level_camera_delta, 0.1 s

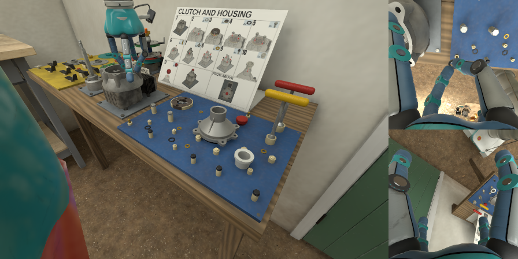R 394 -212 -61, 0 100 0, -68 0 73, 126, tips 0 -73 123, 72 0 123, 0 72 123, -72 0 123. L -158 141 446, 0 100 1, 98 0 21, 2, tips 0 8 123, 86 0 117, 0 -8 124, -86 0 117. Base. Head 47 37. Camera 1089, 0 61 79, 100 0 0

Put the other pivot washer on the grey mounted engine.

R500500500 L484495521500475500498t500496498i504500497m500507497r496500497 B500500500 E500500
